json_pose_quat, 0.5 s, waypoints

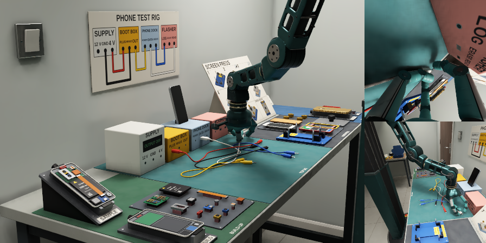R 463 -261 10, 26 -61 -75, 29 -69 66, 27, tips 0 11 135, 24 14 152, -24 14 153. Base. Camera -382 1265 454, 57 -79 -22, -81 -59 -1
{"arm": {"position": [0.463, -0.261, 0.010], "rotation": [0.349, 0.916, 0.184, 0.070], "gripper": 0.027, "thumb": [0.000, 0.011, 0.135], "index": [0.024, 0.014, 0.152], "middle": [-0.024, 0.014, 0.153]}, "base": [0.000, 0.000, 0.000]}

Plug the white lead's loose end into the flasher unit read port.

{"arm": {"position": [0.463, -0.261, 0.008], "rotation": [0.348, 0.916, 0.185, 0.069], "gripper": 0.021, "thumb": [0.000, 0.002, 0.132], "index": [0.024, 0.014, 0.153], "middle": [-0.024, 0.014, 0.152]}}
